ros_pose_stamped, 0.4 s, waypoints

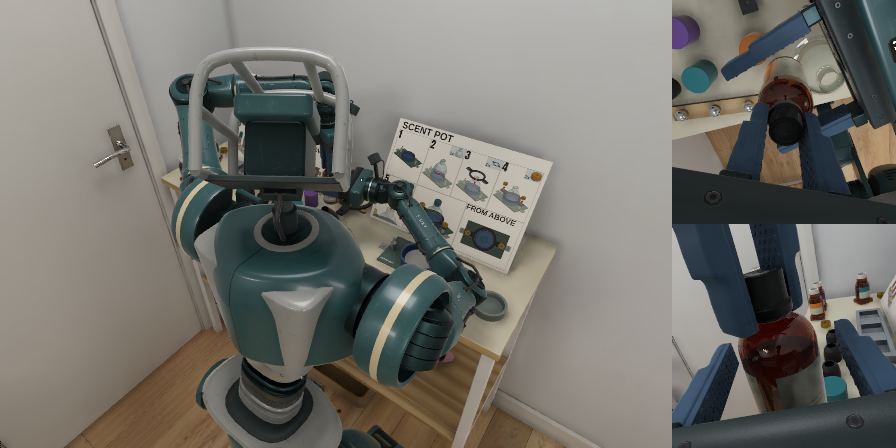R 413 248 184, -28 96 0, 96 28 0, 75. L 414 232 229, -1 -2 -100, -45 -89 2, 24. Base. Camera -338 -396 855, 60 48 -64, 62 -79 -2
right_pose: {position: {x: 0.4125, y: 0.2475, z: 0.1844}, orientation: {x: -0.422, y: -0.566, z: -0.426, w: 0.566}}
right_gripper: {position: 0.0750}
left_pose: {position: {x: 0.4143, y: 0.2316, z: 0.2288}, orientation: {x: 0.973, y: -0.231, z: -0.003, w: 0.011}}
left_gripper: {position: 0.0240}
base: {forward: 0.0000, left: 0.0000, turn_left: 0.000}

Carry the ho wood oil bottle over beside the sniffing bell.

right_pose: {position: {x: 0.4124, y: 0.2477, z: 0.1846}, orientation: {x: -0.422, y: -0.566, z: -0.426, w: 0.566}}
right_gripper: {position: 0.0356}
left_pose: {position: {x: 0.4143, y: 0.2316, z: 0.2294}, orientation: {x: 0.973, y: -0.231, z: -0.003, w: 0.011}}
left_gripper: {position: 0.0148}
base: {forward: -0.0001, left: -0.0001, turn_left: 0.000}
